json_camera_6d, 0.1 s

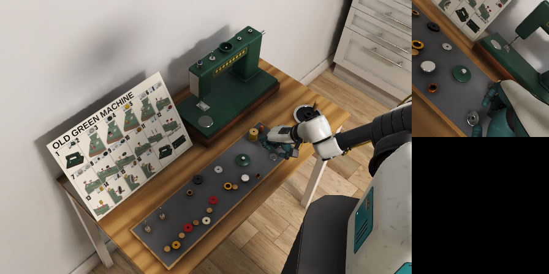R 236 55 1450, -1 61 79, -82 -45 34, 20, tips 17 23 106, 17 71 108, 6 44 74, -10 40 66, -21 39 59. Base. Camera 1222, 0 -61 -80
{"arm": {"position": [0.236, 0.055, 1.450], "rotation": [-0.567, 0.652, -0.503, -0.823, -0.453, 0.341], "gripper": 0.020, "thumb": [0.017, 0.023, 0.106], "index": [0.017, 0.071, 0.108], "middle": [0.006, 0.044, 0.074], "ring": [-0.010, 0.040, 0.066], "little": [-0.021, 0.039, 0.059]}, "base": [0.000, 0.000, 0.000]}

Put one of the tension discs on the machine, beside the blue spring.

{"arm": {"position": [0.236, 0.058, 1.454], "rotation": [-0.567, 0.653, -0.501, -0.824, -0.452, 0.343], "gripper": 0.020, "thumb": [0.017, 0.022, 0.106], "index": [0.016, 0.072, 0.108], "middle": [0.006, 0.044, 0.074], "ring": [-0.010, 0.041, 0.065], "little": [-0.021, 0.039, 0.059]}, "base": [0.000, 0.000, 0.000]}
